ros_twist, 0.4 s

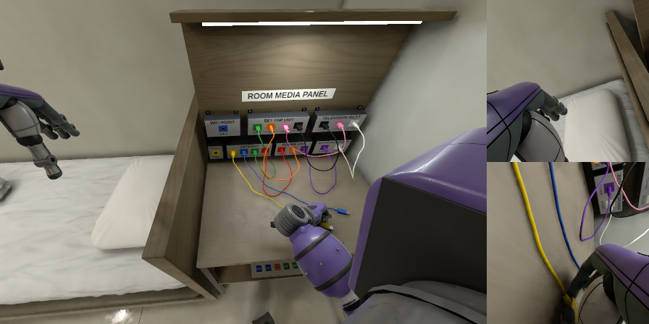R 217 -402 802, -53 -44 -73, 59 -80 5, 4, tips 17 33 107, 18 59 109, 6 44 65, -10 41 58. L 468 153 1187, 0 0 -100, -100 0 0, 96, tips 15 12 123, 21 -106 124, 4 -106 125, -13 -107 122. Base. Head -27 46. Camera 130 -36 1377, 62 -31 -72, -45 -89 0

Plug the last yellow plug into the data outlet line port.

right_twist: {linear: {x: 0.000, y: 0.000, z: 0.000}, angular: {x: 0.00, y: 0.00, z: 0.00}}
right_gripper: {position: 0.007}
right_thumb: {thumb_x: -0.005, thumb_y: -0.035, thumb_z: 0.012}
right_index: {index_x: -0.005, index_y: 0.036, index_z: 0.015}
right_middle: {middle_x: 0.000, middle_y: 0.000, middle_z: 0.004}
right_ring: {ring_x: 0.000, ring_y: -0.003, ring_z: 0.004}
left_twist: {linear: {x: 0.000, y: 0.000, z: 0.000}, angular: {x: 0.00, y: 0.00, z: 0.00}}
left_gripper: {position: 0.096}
left_thumb: {thumb_x: 0.000, thumb_y: 0.000, thumb_z: 0.000}
left_index: {index_x: 0.000, index_y: 0.000, index_z: 0.000}
left_middle: {middle_x: 0.000, middle_y: 0.000, middle_z: 0.000}
left_ring: {ring_x: 0.000, ring_y: 0.000, ring_z: 0.000}
cmd_vel: {linear: {x: 0.000, y: 0.000}, angular: {z: 0.000}}
head: {pan: 0.00, tilt: 0.00}
